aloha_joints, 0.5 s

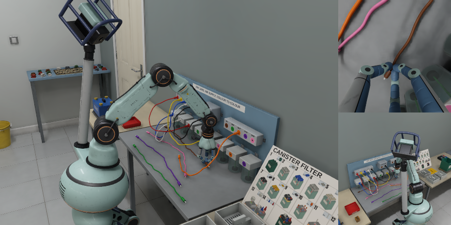R joints 17 32 99 5 39 -13, 464 -151 37, 0 1 -100, 99 -15 -1, 0, tips 0 -14 146, 3 2 147, -5 4 142. Torso joints 215. Base. Camera -397 -1257 871, 46 81 -37, 87 -49 0
[0.302, 0.558, 1.735, 0.096, 0.689, -0.225, 0.00, 0.000, -0.014, 0.146, 0.003, 0.002, 0.147, -0.005, 0.004, 0.142, 0.215, 0.000, 0.000, 0.000]

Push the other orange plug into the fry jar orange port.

[0.300, 0.588, 1.751, 0.101, 0.644, -0.229, 0.10, 0.000, 0.007, 0.134, -0.022, -0.013, 0.124, 0.011, -0.006, 0.130, 0.215, 0.000, 0.000, 0.000]
